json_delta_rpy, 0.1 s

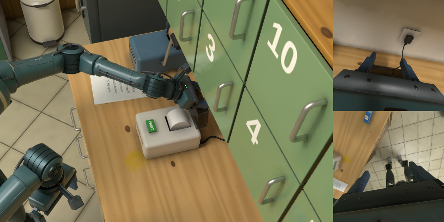R 412 59 1198, 0 0 -100, 0 -100 0, 110. L 569 644 1076, 66 58 -47, 66 -75 1, 68. Camera 813 -246 2199, -24 55 -80, 89 45 4

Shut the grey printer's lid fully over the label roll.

{"left": {"position": {"x": -11.8, "y": -10.1, "z": 0.3}, "rotation": {"roll": -1.1, "pitch": 0.9, "yaw": 0.0}, "grip": 0.61}}
